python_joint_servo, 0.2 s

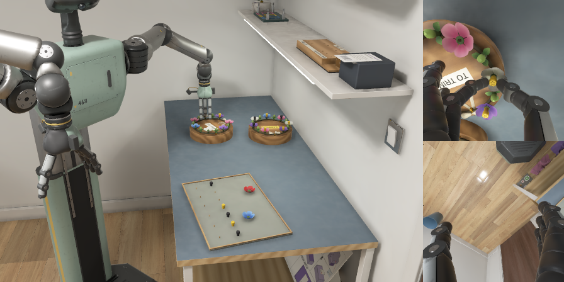R joints -16 135 26 124 -66 37 59, 420 -323 394, 0 0 -100, 0 100 0, 126, tips 0 -75 145, 23 74 147, 0 74 147, -23 74 147. L joints 81 120 -123 62 -55 26 -13, -25 795 89, 5 -5 -100, -63 77 -7, 10, tips 0 13 144, 23 -78 145, 0 -14 146, -23 -78 145. Torso joints 830. Base. Camera 1249 -820 944, -54 71 -45, 80 60 -1
right.servo_j([-0.277, 2.355, 0.459, 2.161, -1.146, 0.640, 1.029])
right.gripper.move(0.126)
right.move_thumb(0.000, -0.075, 0.145)
right.move_index(0.023, 0.074, 0.147)
right.move_middle(0.000, 0.074, 0.147)
right.move_ring(-0.023, 0.074, 0.147)
left.servo_j([1.405, 2.093, -2.143, 1.078, -0.954, 0.459, -0.226])
left.gripper.move(0.010)
left.move_thumb(0.000, 0.013, 0.144)
left.move_index(0.023, -0.078, 0.145)
left.move_middle(0.000, -0.014, 0.146)
left.move_ring(-0.023, -0.078, 0.145)
torso.move(0.830)
base.move(0.000, 0.000, 0.000)

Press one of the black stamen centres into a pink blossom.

right.servo_j([-0.277, 2.353, 0.457, 2.161, -1.146, 0.638, 1.027])
left.servo_j([1.363, 2.119, -2.078, 1.124, -0.980, 0.444, -0.219])
left.gripper.move(0.013)
left.move_thumb(0.000, 0.016, 0.144)
left.move_middle(0.000, -0.016, 0.146)
